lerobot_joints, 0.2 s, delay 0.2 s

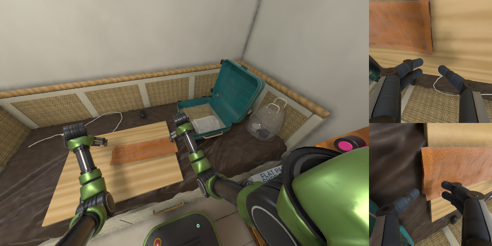R joints -7 23 92 -17 -106 -85, 630 -128 77, 19 41 -89, -5 91 41, 44, tips 0 -31 145, 12 30 147, -12 30 146. L joints 12 30 90 -17 -90 -110, 692 338 140, 32 -29 -90, 23 95 -22, 30, tips 0 24 145, 12 -23 146, -12 -23 146. Torso joints 308. Base. Head -18 46. Camera 111 -24 793, 66 -21 -72, -31 -95 0
{"right_j1.pos": -7.3, "right_j2.pos": 22.7, "right_j3.pos": 92.1, "right_j4.pos": -17.5, "right_j5.pos": -105.6, "right_j6.pos": -85.4, "right_grip.pos": 35, "right_thumb_x.pos": 0.0, "right_thumb_y.pos": -31.3, "right_thumb_z.pos": 145.3, "right_index_x.pos": 11.5, "right_index_y.pos": 29.8, "right_index_z.pos": 146.7, "right_middle_x.pos": -11.5, "right_middle_y.pos": 30.0, "right_middle_z.pos": 146.4, "left_j1.pos": 12.4, "left_j2.pos": 29.6, "left_j3.pos": 90.3, "left_j4.pos": -17.1, "left_j5.pos": -90.4, "left_j6.pos": -110.1, "left_grip.pos": 24, "left_thumb_x.pos": 0.0, "left_thumb_y.pos": 24.2, "left_thumb_z.pos": 145.3, "left_index_x.pos": 11.5, "left_index_y.pos": -22.8, "left_index_z.pos": 146.4, "left_middle_x.pos": -11.5, "left_middle_y.pos": -23.3, "left_middle_z.pos": 146.2, "t1.pos": 308.2, "forward.pos": 0.0, "left.pos": 0.0, "turn_left.pos": 0.0, "pan.pos": -17.9, "tilt.pos": 46.0}

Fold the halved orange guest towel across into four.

{"right_j1.pos": -8.2, "right_j2.pos": 23.0, "right_j3.pos": 89.8, "right_j4.pos": -17.4, "right_j5.pos": -106.1, "right_j6.pos": -82.6, "right_grip.pos": 35, "right_thumb_x.pos": 0.0, "right_thumb_y.pos": -31.4, "right_thumb_z.pos": 145.3, "right_index_x.pos": 11.5, "right_index_y.pos": 30.2, "right_index_z.pos": 146.7, "right_middle_x.pos": -11.5, "right_middle_y.pos": 30.1, "right_middle_z.pos": 146.3, "left_j1.pos": 12.4, "left_j2.pos": 29.6, "left_j3.pos": 90.3, "left_j4.pos": -17.1, "left_j5.pos": -90.4, "left_j6.pos": -110.1, "left_grip.pos": 24, "left_thumb_x.pos": 0.0, "left_thumb_y.pos": 24.8, "left_thumb_z.pos": 145.1, "left_index_x.pos": 11.5, "left_index_y.pos": -22.6, "left_index_z.pos": 146.4, "left_middle_x.pos": -11.5, "left_middle_y.pos": -23.1, "left_middle_z.pos": 146.2, "t1.pos": 308.2, "forward.pos": 0.0, "left.pos": -0.1, "turn_left.pos": 0.0, "pan.pos": -17.9, "tilt.pos": 46.0}
